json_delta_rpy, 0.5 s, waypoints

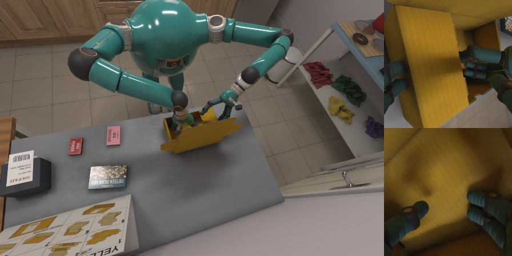R 517 -37 26, 12 21 -97, -51 -82 -24, 44, tips 0 -32 146, 12 30 146, -12 30 147. L 514 77 102, 30 -66 -69, -25 -75 61, 100, tips 0 59 146, 12 -57 147, -12 -58 146. Base. Camera 810 -226 798, -35 26 -90, 31 94 15

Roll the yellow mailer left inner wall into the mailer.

{"right": {"position": {"x": 0.4, "y": 1.2, "z": -8.7}, "rotation": {"roll": 0.6, "pitch": -0.3, "yaw": -0.1}, "grip": 0.37, "thumb": {"thumb_x": 0.0, "thumb_y": 0.0, "thumb_z": 0.1}, "index": {"index_x": 0.0, "index_y": 3.4, "index_z": 0.9}, "middle": {"middle_x": 0.0, "middle_y": 0.7, "middle_z": 1.9}}, "left": {"position": {"x": 5.3, "y": 6.0, "z": -7.8}, "rotation": {"roll": 2.0, "pitch": -1.8, "yaw": 1.2}, "grip": 0.69, "thumb": {"thumb_x": 0.0, "thumb_y": -12.0, "thumb_z": 0.0}, "middle": {"middle_x": 0.0, "middle_y": 0.7, "middle_z": -0.1}}, "base": {"forward": 0.0, "left": -0.1, "turn_left": 0.0}}
